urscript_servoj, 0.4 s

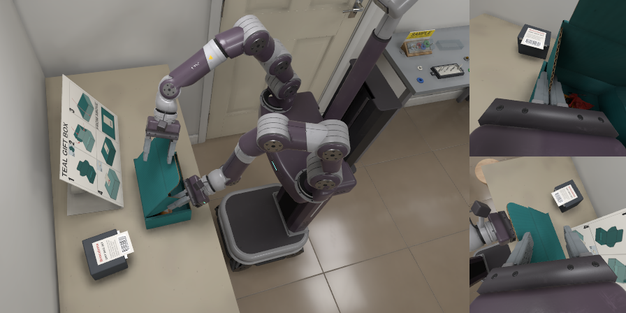R joints -12 29 2 92 -135 -40 -102, 553 18 287, 29 53 -80, 96 -20 22, 62. L joints -20 12 66 90 -150 54 -2, 530 111 125, 90 10 -43, 14 -99 7, 6. Torso joints 705. Base. Camera 620 619 1270, -26 -48 -84, -95 28 14
servoj([-0.2073, 0.5103, 0.0307, 1.6076, -2.3509, -0.6968, -1.7719]) # right
rq_move(86) # right
servoj([-0.3567, 0.2180, 1.1528, 1.5646, -2.6172, 0.9431, -0.0307]) # left
rq_move(238) # left
set_torso([0.705])
set_base([0.000, 0.000, 0.0000])

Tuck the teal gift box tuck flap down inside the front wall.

servoj([-0.2154, 0.4648, 0.1532, 1.7377, -2.1256, -0.5748, -2.0537]) # right
servoj([-0.3565, 0.2220, 1.1543, 1.5599, -2.6183, 0.9478, -0.0298]) # left
rq_move(255) # left
set_base([0.000, 0.000, 0.0005])
